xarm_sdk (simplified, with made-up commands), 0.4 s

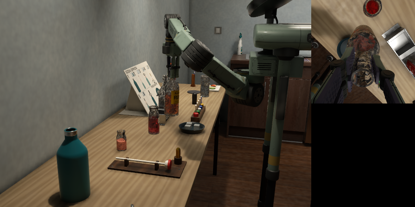R 581 -58 293, 0 0 -100, 76 -65 -1, 26. Base. Camera 257 1450 558, 25 -93 -26, -97 -26 0
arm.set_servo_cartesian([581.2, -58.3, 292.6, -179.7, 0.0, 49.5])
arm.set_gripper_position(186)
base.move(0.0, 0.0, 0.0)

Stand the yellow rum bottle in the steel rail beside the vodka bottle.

arm.set_servo_cartesian([642.6, -152.7, 294.2, -179.8, 0.0, 61.8])
arm.set_gripper_position(0)
base.move(0.1, -0.1, 0.0)
